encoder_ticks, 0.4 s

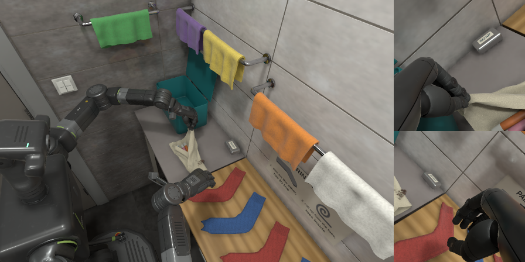R joints 102 48 -86 124 -133 65 -114, 516 -90 995, 32 13 -94, 88 33 35, 21, tips 15 29 124, 21 64 125, 4 65 125, -13 65 121, -28 67 109. L joints 101 50 -87 89 74 -58 35, 630 236 950, 5 -9 -99, -98 17 -7, 0, tips 15 -43 125, 23 -48 125, 5 -52 127, -13 -47 122, -27 -49 109. Torso joints 216. Base. Camera 310 -476 1755, 30 61 -73, 90 -44 0
3213,2591,1070,3462,538,2786,755,21,15,29,124,21,64,125,4,65,125,-13,65,121,-28,67,109,3192,2612,1054,3056,2888,1384,2451,0,15,-43,125,23,-48,125,5,-52,127,-13,-47,122,-27,-49,109,216,0,0,2048

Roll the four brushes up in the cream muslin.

3213,2592,1070,3462,538,2786,756,22,15,29,124,21,65,125,4,65,125,-13,65,122,-28,67,109,3192,2611,1053,3055,2884,1383,2450,0,18,-67,116,20,-36,120,5,-41,122,-13,-47,122,-27,-49,109,216,0,0,2048
